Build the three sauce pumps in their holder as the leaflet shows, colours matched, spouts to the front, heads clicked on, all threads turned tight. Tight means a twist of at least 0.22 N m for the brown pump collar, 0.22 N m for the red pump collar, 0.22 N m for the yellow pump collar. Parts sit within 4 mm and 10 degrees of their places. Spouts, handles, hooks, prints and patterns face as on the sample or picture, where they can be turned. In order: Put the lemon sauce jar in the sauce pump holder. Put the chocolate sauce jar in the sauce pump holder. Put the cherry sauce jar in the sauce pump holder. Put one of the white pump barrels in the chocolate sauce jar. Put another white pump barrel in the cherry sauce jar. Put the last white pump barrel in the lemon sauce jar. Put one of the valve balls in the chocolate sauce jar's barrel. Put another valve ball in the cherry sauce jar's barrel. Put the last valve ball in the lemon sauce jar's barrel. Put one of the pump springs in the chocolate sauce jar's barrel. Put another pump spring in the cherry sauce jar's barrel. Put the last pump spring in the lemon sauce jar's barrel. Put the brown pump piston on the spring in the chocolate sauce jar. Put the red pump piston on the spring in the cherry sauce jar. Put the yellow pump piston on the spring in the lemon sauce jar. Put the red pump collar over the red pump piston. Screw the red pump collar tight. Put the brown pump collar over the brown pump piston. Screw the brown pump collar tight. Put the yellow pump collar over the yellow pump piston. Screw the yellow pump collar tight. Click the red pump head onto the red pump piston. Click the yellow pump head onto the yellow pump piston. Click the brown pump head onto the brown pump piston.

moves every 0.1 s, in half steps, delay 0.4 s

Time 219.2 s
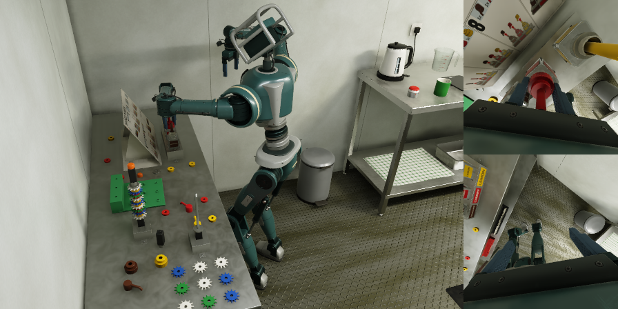C533 R498699756500600500550500587110e563658792 L418755705500600501569499573046e429688631

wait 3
L500496500500502500514
hold
L500498500498502501500
hold
L500488500
L500466500
L500436500
L502410499
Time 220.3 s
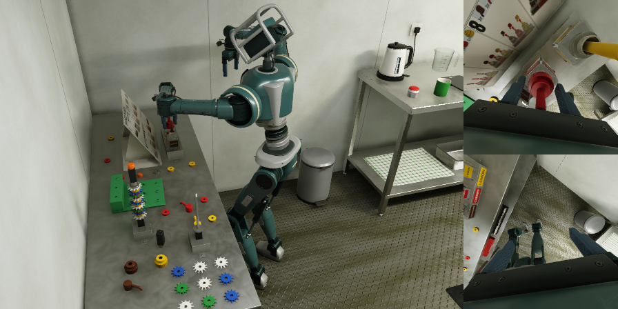C533 R498699756500600500550500587110e563658792 L418755705500600501569500572060e429688631

L512408493
L530430483
L554466469
L577496456
L594514447e497498448
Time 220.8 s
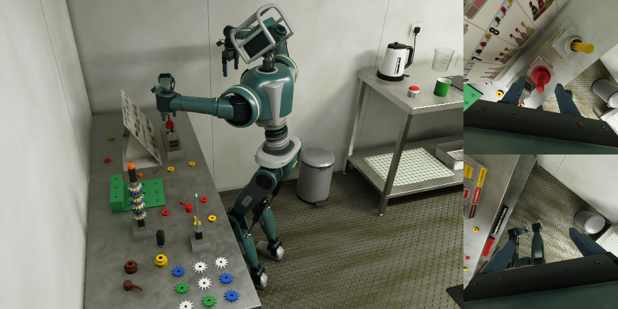C533 R498699756500600500550500587110e563658792 L418740705499600501570500572060e429682630

L601522444e498500450
L601522444e500502462
L600524445e499508467
L588520452e500506477
L566516464e500504487
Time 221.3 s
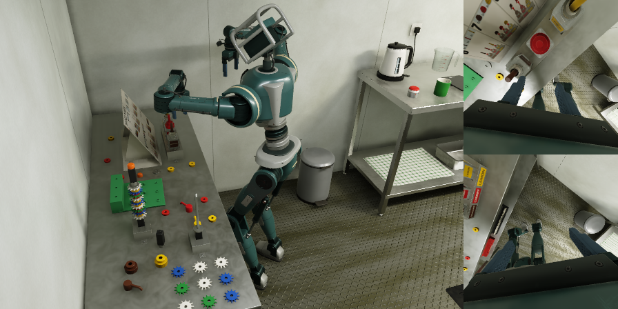C533 R498699756500600500550500587110e563658792 L436736695499600501570500572060e428678621

L541510477
L518504491
hold
hold
hold
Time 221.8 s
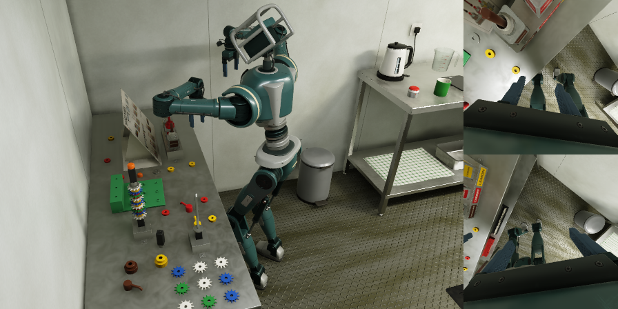C533 R498699756500600500550500587110e563658792 L458740682499600501570500572060e429679613

hold
hold
L498502501
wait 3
B499501503
B496505512
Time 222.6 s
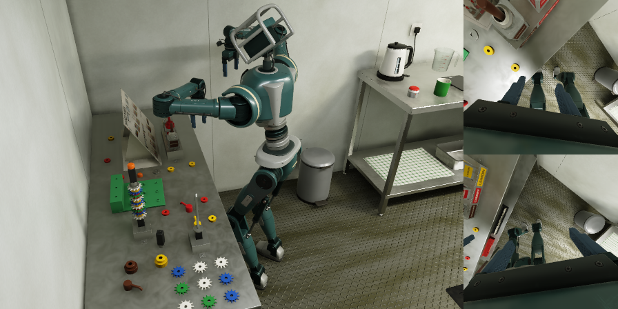C533 R498699756500600500550500587110e563658792 L458741682499600500570500572060e429679613

B491511525
B486517539
L499500496502500499500 B482522551
B478526561
B475529568
B472531574
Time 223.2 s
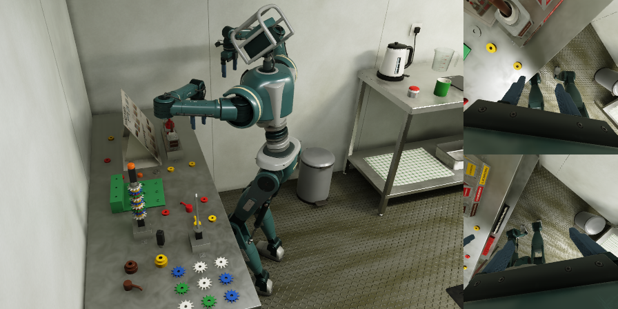C533 R495700752500600499547501588110e559658790 L458741677499600500567501574060e431679607

B471532578
B470532579
B471532578
B473531573
B476528567
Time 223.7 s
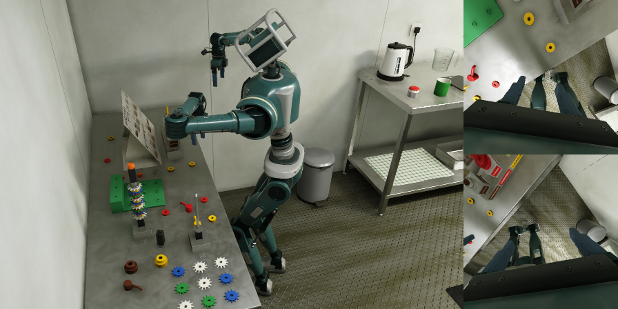C533 R481699721500600500526500597110e535658772 L461741640500600500549500587060e451679565

B479524558
B483520548
B487515536
B492510522
B497504510
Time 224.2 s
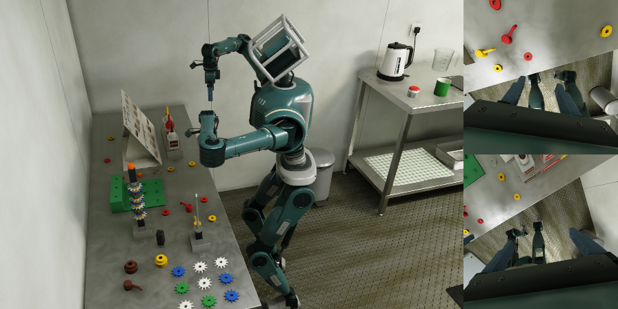C533 R474699681500600500499500600110e512658745 L477741597500600501524499597060e486679523

B501504507
B504508515
B506515528
B508521540
B509526549
